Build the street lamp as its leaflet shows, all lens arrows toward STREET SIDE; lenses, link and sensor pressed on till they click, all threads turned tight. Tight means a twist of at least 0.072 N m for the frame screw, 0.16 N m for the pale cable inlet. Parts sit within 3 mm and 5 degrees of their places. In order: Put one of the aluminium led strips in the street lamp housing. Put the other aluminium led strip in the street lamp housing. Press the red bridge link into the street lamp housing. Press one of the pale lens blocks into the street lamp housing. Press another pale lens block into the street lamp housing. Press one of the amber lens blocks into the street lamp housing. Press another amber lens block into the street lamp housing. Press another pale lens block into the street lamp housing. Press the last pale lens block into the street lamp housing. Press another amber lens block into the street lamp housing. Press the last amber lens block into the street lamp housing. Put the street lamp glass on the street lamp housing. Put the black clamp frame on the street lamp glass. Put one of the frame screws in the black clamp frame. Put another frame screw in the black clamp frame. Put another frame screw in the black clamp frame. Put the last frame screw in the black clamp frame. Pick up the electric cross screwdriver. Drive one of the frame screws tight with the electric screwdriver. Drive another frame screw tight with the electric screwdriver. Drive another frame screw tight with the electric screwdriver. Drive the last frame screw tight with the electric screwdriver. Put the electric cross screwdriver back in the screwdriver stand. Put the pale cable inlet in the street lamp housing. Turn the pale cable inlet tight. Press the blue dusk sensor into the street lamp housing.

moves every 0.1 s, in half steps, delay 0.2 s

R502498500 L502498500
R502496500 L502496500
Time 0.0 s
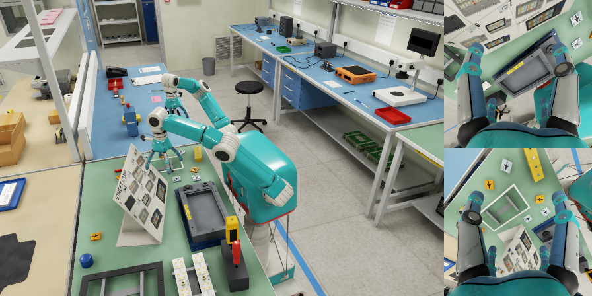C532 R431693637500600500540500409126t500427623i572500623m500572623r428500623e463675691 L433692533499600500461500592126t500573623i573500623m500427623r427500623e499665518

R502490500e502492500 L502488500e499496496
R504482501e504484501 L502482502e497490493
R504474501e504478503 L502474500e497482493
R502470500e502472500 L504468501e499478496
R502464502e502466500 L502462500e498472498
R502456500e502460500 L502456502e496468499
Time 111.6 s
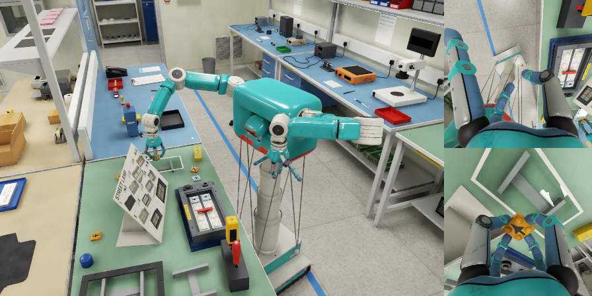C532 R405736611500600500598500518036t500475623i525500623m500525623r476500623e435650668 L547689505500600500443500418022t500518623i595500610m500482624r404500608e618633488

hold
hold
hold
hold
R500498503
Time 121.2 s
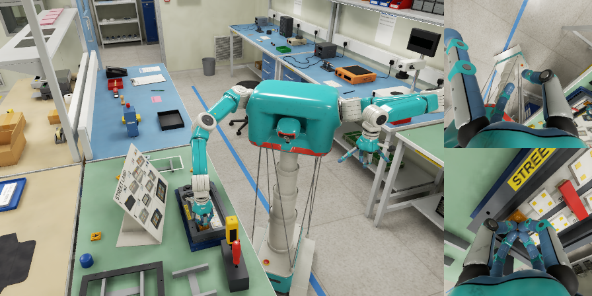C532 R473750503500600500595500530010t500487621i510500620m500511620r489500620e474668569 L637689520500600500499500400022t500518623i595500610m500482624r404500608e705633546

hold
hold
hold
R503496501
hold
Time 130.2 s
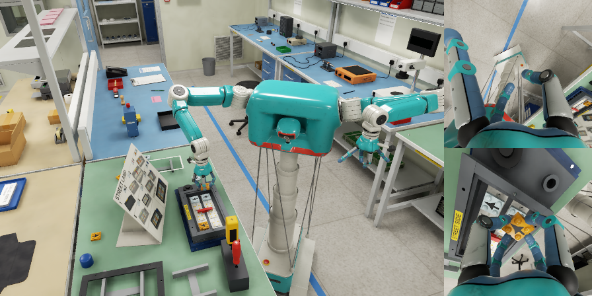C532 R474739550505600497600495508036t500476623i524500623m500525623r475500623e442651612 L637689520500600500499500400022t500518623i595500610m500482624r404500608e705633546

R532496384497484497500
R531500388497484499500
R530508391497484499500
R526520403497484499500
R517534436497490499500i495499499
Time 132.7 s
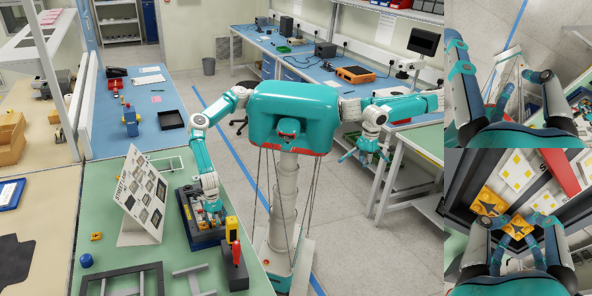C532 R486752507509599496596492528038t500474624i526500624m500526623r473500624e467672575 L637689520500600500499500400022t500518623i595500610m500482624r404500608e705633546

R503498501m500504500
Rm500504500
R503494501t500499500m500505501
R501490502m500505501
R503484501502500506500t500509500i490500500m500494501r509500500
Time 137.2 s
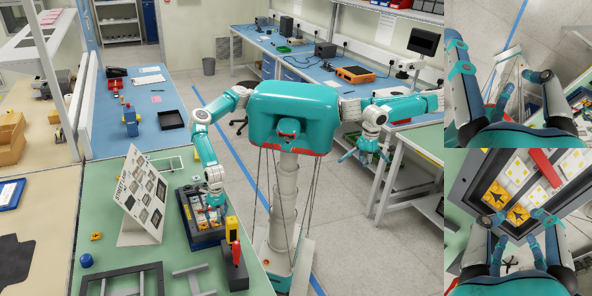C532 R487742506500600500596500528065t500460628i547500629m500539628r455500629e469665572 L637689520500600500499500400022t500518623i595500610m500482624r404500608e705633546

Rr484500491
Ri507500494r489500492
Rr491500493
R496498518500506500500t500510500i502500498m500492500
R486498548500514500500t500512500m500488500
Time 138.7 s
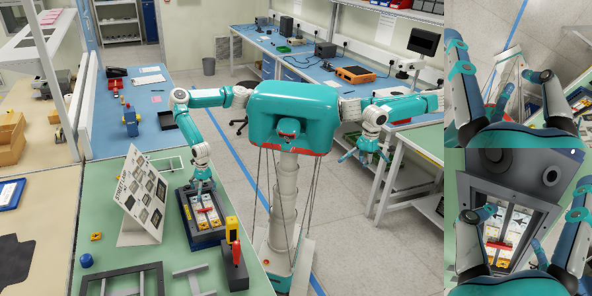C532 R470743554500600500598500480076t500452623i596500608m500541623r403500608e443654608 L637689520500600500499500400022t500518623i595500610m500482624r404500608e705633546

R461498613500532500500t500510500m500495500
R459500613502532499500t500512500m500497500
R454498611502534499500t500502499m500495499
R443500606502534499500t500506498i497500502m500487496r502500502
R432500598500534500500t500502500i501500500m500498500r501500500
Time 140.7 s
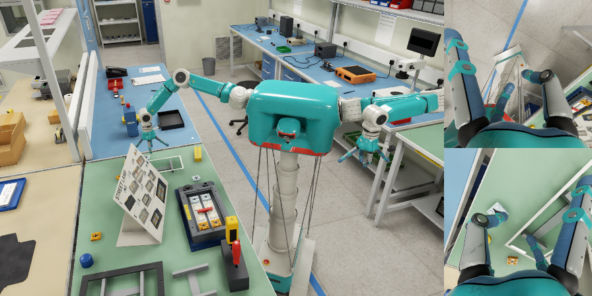C532 R390745646501600500515500401048t500469623i596500608m500531623r405500610e444646662 L638689521500600500499500400022t500518623i595500610m500482624r404500608e705633546

R483534513499504503500
R495518504
hold
hold
hold
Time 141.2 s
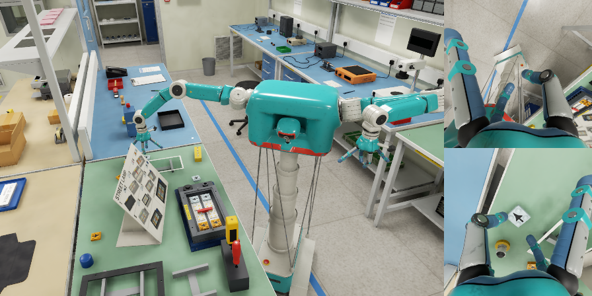C532 R380752654500600500503500400048t500469623i596500608m500531623r405500610e439657653 L637689521500600500499500400022t500518623i595500610m500482624r404500608e705633546

R498516501
R497534499
R499544496
R499542496
R499534498
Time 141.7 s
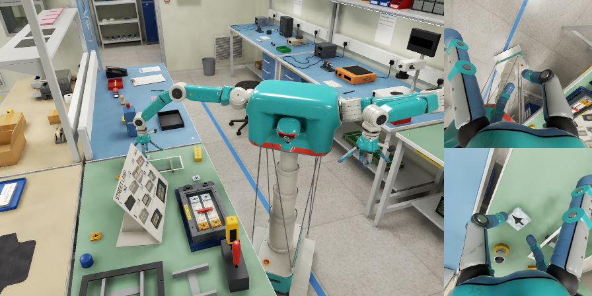C532 R379756654500600500502500400048t500469623i596500608m500531623r405500610e439661652 L637689521500600500499500400022t500518623i595500610m500482624r404500608e705633546

R500524500
hold
R501502502
R500498500500502500500
Rt500505500m500495500r498500498
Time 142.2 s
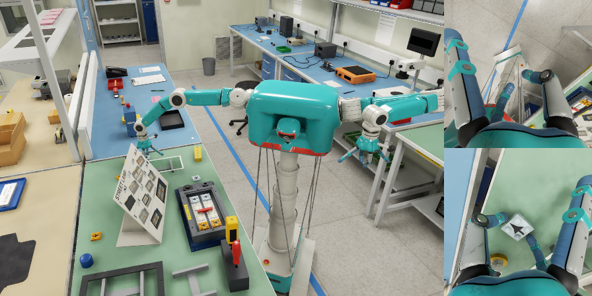C532 R379764653500600500502500400048t500469623i596500608m500531623r405500610e438668649 L637689521500600500499500400022t500518623i595500610m500482624r404500608e705633546

hold
Rt500505500m500495500
Rt500505500m500495500r498500498
Rt500505500m500495500
Rt500502499m500498499
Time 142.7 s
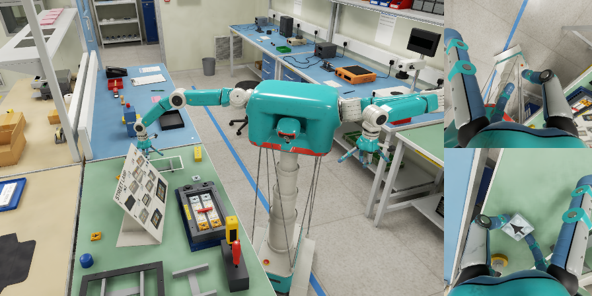C532 R379764653500600500501500400038t500474623i596500608m500526623r406500610e438669649 L637689521500600500499500400022t500518623i595500610m500482624r404500608e705633546

Rt500503498i498500502m500494497r500500499
Ri497500503r501500501
Rt500505499i496500504m500493498r502500501
Ri496500503r501500501
hold
Ri499500501r503500502
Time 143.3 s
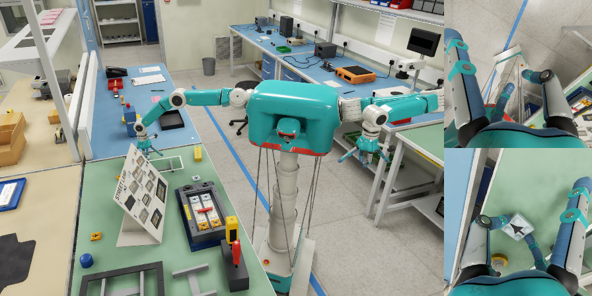C532 R379764653500600500501500400036t500475623i593500611m500525623r409500613e438668649 L637689521500600500499500400022t500518623i595500610m500482624r404500608e705633546

Rt500505498r501500501
hold
Rr501500501
Rr500500499
hold
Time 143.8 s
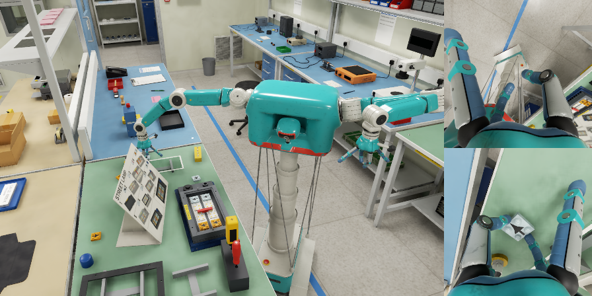C532 R379764653500600500501500400036t500476623i590500614m500525623r409500613e438669649 L637689521500600500499500400022t500518623i595500610m500482624r404500608e705633546

R500496500
R500492500
R501486502
R501480502
R501462502500496500500
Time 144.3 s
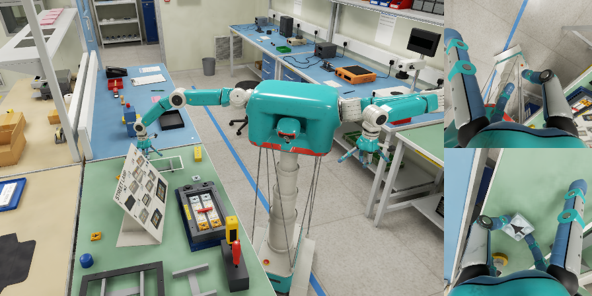C532 R379763653500600500501500400036t500476623i591500613m500525623r413500616e438668649 L637689521500600500499500400022t500518623i595500610m500482624r404500608e705633546

R500440500500492500500
R507416495502482499500
R517400487503470501500
R541414472502464499500
R570452448502464499500
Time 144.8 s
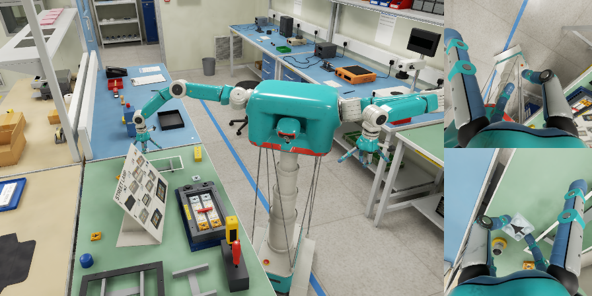C532 R380748652500600501512501401036t500476623i591500613m500525623r413500616e439657653 L637689521500600500499500400022t500518623i595500610m500482624r404500608e705633546

R589482431500464500500
R596494424501466502500
R597498423503466501500
R599500423502466499500
R598500425500466500500
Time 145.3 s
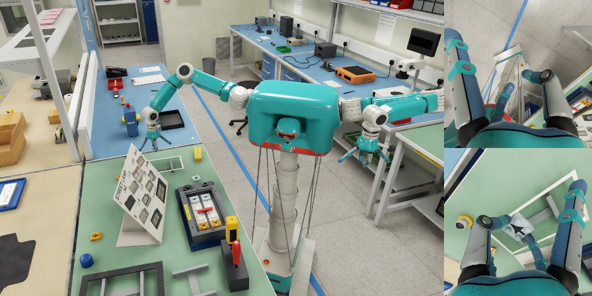C532 R400739636498600502543503410036t500476623i591500613m500525623r413500616e448642668 L637689521500600500499500400022t500518623i595500610m500482624r404500608e705633546

R598500425500466500500
R598498425500468500500
R598498425500468500500
R597500422500466500500
R594500419500466500500
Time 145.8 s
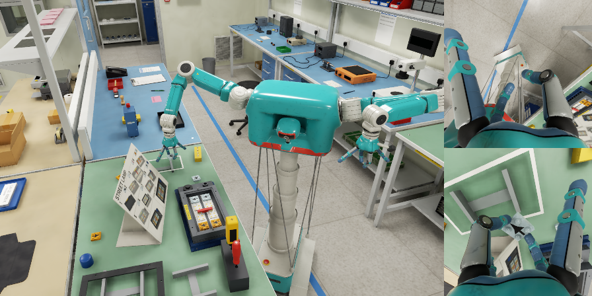C532 R427739616496600502568505427036t500476623i591500613m500525623r413500616e449640669 L638689521500600500499500400022t500518623i595500610m500482624r404500608e705633546

R584498411500466500500
R571498403500466500500
R559498393500466500500e470528402
R546500387501466502500e476526389
R536498384501466502500e486524386
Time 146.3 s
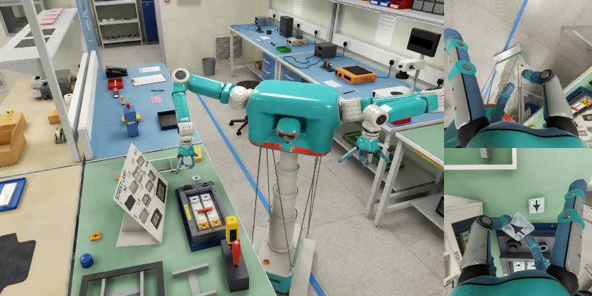C532 R449739593494600501588505452036t500476623i591500613m500525623r413500616e442646655 L638689521500600500499500400022t500518623i595500610m500482624r404500608e705633546

R534498383501466502500
R533498381499466503500
R532498384499466503500
R532498384498468501500
R532498384498468501500
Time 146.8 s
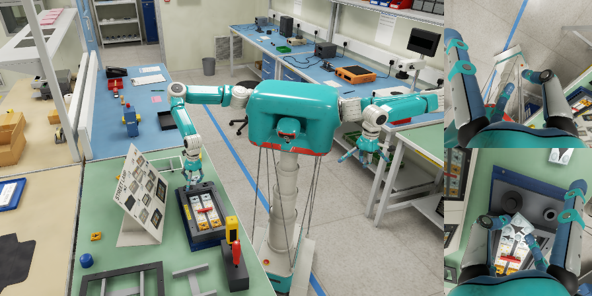C532 R458739561492600500598507482036t500476623i591500613m500525623r413500616e439653624 L637689521500600500499500400022t500518623i595500610m500482624r404500608e705633546

R532498386499466503500e539514398
R534496385497466503500e545518402
R531500388497468503500e548524412
R528510398498468501500
R520526427498474501500
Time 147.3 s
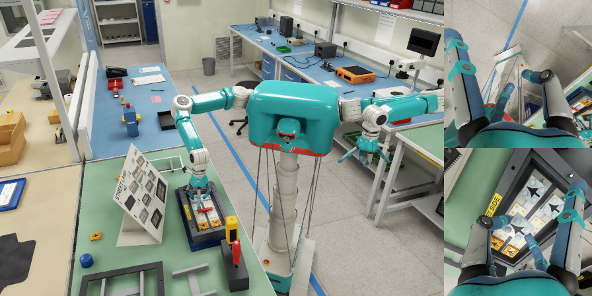C532 R466739532492600497599509510036t500476623i591500613m500525623r413500616e448658597 L637689520500600500499500400022t500518623i595500610m500482624r404500608e705633546

R510544469498484501500
R502542495
R499520503
R499502503
hold
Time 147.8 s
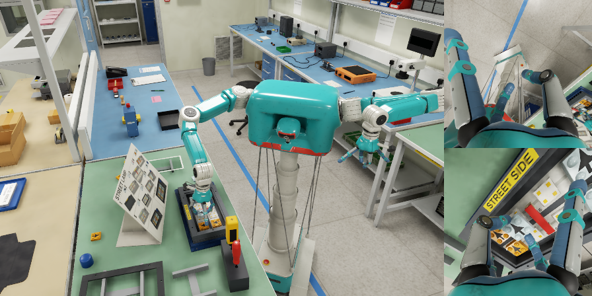C532 R471747517492600495595509529036t500476623i591500613m500525623r413500616e457667584 L637689520500600500499500400022t500518623i595500610m500482624r404500608e705633546

hold
R496508500
R495518498499502503500
R497520499
R500512500500500500500
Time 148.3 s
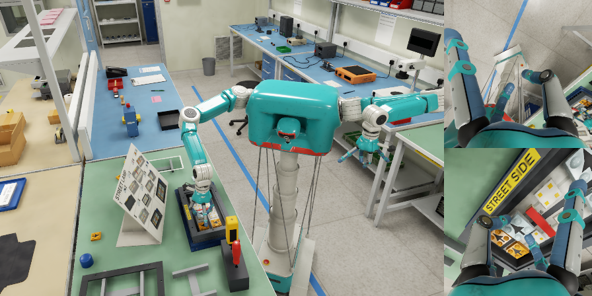C532 R470750516492599494595509528036t500476623i591500613m500525623r413500616e457668584 L637689521500600500499500400022t500518623i595500610m500482624r404500608e705633546

R498506501
R498500501
hold
R500496500
hold
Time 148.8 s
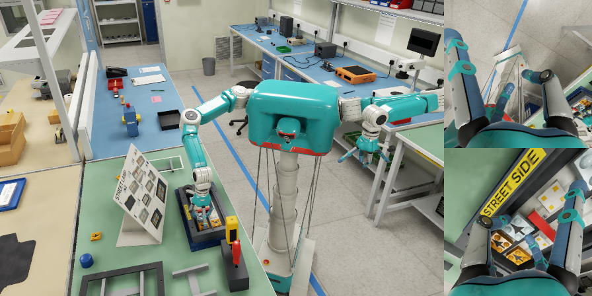C532 R469752516492599494595510528036t500476623i591500613m500525623r413500616e458670583 L637689521500600500499500400022t500518623i595500610m500482624r404500608e705633546

hold
Rt500503499m500495499r497500498
Rt500501500m500498500r499500499
Rt500499500m500501500r499500500
Rt500498500m500502500
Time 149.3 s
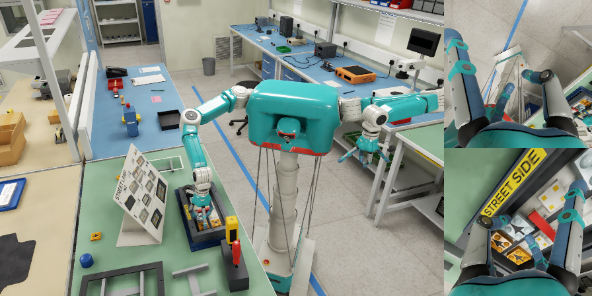C532 R469752516492599494595510528037t500476623i591500613m500526624r413500616e458670583 L637689520500600500499500400022t500518623i595500610m500482624r404500608e705633546

Rt500497500m500503500r501500501
Rt500497500m500503500r501500501
Rt500497500i501500499r497500498
Ri503500497m500501500r494500496
Ri504500497
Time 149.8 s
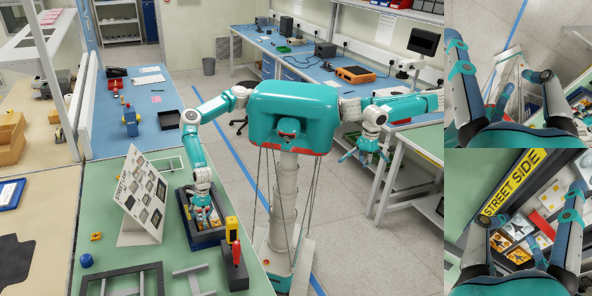C532 R469752516492599494595510528043t500472624i591500613m500529624r413500616e458670583 L637689520500600500499500400022t500518623i595500610m500482624r404500608e705633546

R501492502r495500496
R501486502502500499500t500505500i506500495m500494500r494500494
R498482501507500491500t500512500m500487500
R496484500512500485500t500506498i503500498m500492497r496500497
R497490499508500488500t500503499m500496499
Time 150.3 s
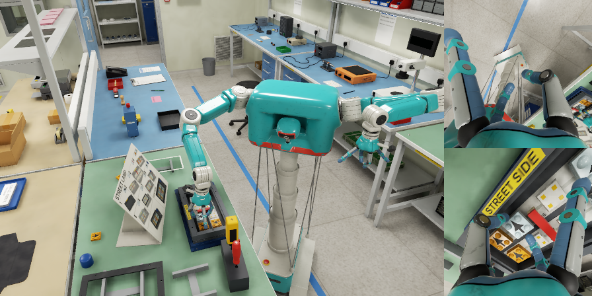C532 R469751516493600495596509528040t500473623i594500611m500527624r407500612e458669583 L637689520500600500499500400022t500518623i595500610m500482624r404500608e705633546

Rt500502499m500496498r497500497
R503498501t500509497i498500501m500488496r500500499
R501500502t500501501i501500499m500499501r499500499
Rt500501501m500500501
R500502500t500503499i500500501m500495498r500500501
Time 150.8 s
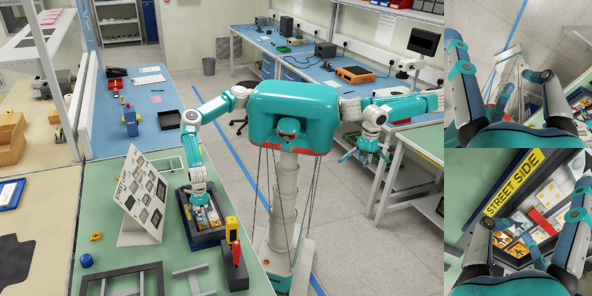C532 R469750516499600500596501529018t500484621i594500610m500515621r406500610e459670582 L637689520500600500499500400022t500518623i595500610m500482624r404500608e705633546

Rt500501501i501500499m500500501r499500500
R501498502t500504498i499500501m500494497r501500501
Rt500499501i500500499m500503502r499500499
Rt500504498i501500499m500494498r501500500
Rt500498501i502500498m500503502r499500499
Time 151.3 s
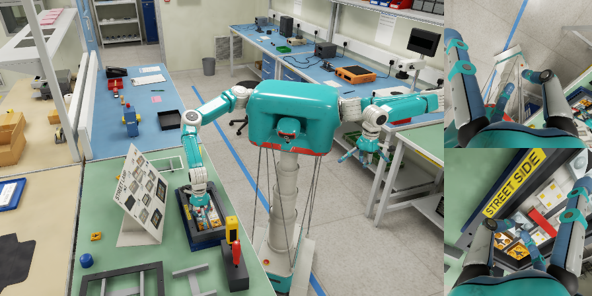C532 R469750516499600500596501529014t500485622i594500610m500513621r405500609e459671582 L637689520500600500499500400022t500518623i595500610m500482624r404500608e705633546

R501502502t500504499i502500498m500494498r501500501
R501508502t500497502i503500497m500505502r499500499
R501512502
R501512502m500505502
R501516502t500496502m500505502
